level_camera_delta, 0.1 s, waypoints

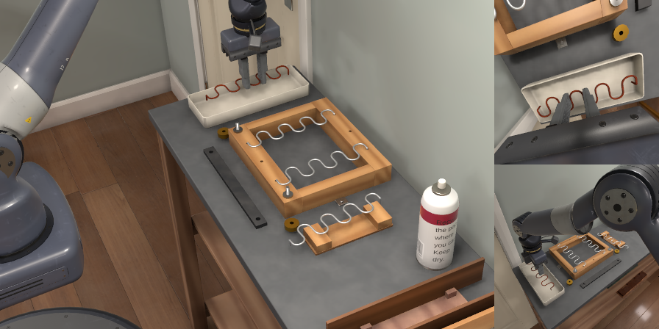R -51 930 1421, 0 100 1, -91 1 -41, 25. Camera 985, -4 63 78, 100 7 0

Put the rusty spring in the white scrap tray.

R501526500500500500475
